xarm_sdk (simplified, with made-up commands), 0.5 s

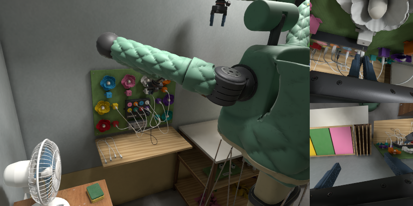R 659 -338 883, 0 0 -100, 0 100 0, 110. L 816 98 379, 61 -11 -78, -17 -99 0, 10. Base. Camera -402 910 906, 76 -53 -38, -56 -83 5
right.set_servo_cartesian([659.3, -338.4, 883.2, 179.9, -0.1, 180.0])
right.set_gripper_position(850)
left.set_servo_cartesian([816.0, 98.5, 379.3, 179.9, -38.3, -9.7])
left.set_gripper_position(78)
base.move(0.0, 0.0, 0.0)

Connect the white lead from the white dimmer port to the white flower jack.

right.set_servo_cartesian([659.4, -338.5, 883.1, 179.9, -0.1, 180.0])
left.set_servo_cartesian([823.3, 97.9, 379.7, 180.0, -38.7, -9.8])
left.set_gripper_position(0)
